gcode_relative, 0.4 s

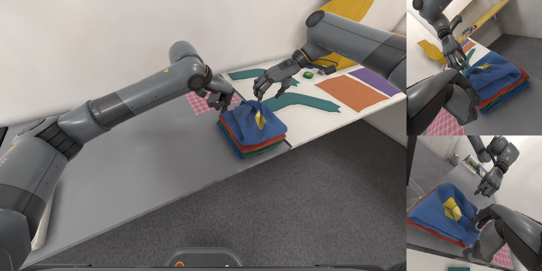R 646 -250 911, 8 8 -99, -16 98 6, 60, tips 17 9 123, 27 85 125, 6 85 124, -16 85 121. L 569 -63 911, 3 -4 -100, -41 91 -5, 0, tips 26 -46 82, 24 -50 125, 6 -44 76, -13 -40 71. Base. Head 0 50. Camera 127 0 1292, 64 0 -77, 0 -100 0

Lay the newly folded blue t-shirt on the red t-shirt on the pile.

T1 G91 G1 X-3.8 Y-5.8 Z3.5 A-0.4 B0.7 C0.0 S59.6
T2 G91 G1 X2.9 Y-7.4 Z2.0 A0.7 B0.5 C-1.5 S0.0
T2 M100 (thumb) -1.4 1.0 -1.2
T2 M100 (index) 0.1 3.7 -0.8
T2 M100 (ring) -0.1 -0.8 -3.2
